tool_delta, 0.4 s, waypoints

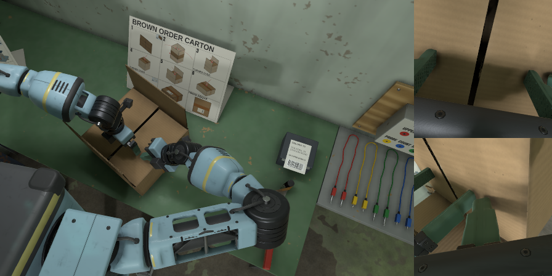R -212 914 339, -75 64 20, 52 74 -43, 0. L -285 916 394, 1 100 -1, 77 -1 -64, 110. Base. Camera 1054, 0 91 41, 100 0 0

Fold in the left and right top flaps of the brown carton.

R500505498499500500501 L501498511501500500501 B500500500
